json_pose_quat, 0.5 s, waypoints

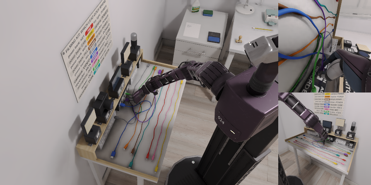R 240 -574 826, 51 -64 -57, 78 63 -1, 6, tips 13 26 105, 14 53 105, 6 38 52, -8 34 48, -17 32 45. Base. Camera 661 236 2048, -32 -53 -78, -85 52 0
{"arm": {"position": [0.240, -0.574, 0.826], "rotation": [0.415, 0.382, 0.801, -0.202], "gripper": 0.006, "thumb": [0.013, 0.026, 0.105], "index": [0.014, 0.053, 0.105], "middle": [0.006, 0.038, 0.052], "ring": [-0.008, 0.034, 0.048], "little": [-0.017, 0.032, 0.045]}, "base": [0.000, 0.000, 0.000]}

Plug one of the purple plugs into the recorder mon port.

{"arm": {"position": [0.243, -0.579, 0.824], "rotation": [0.424, 0.376, 0.800, -0.196], "gripper": 0.000, "thumb": [0.016, 0.050, 0.095], "index": [0.017, 0.030, 0.095], "little": [-0.017, 0.032, 0.046]}}
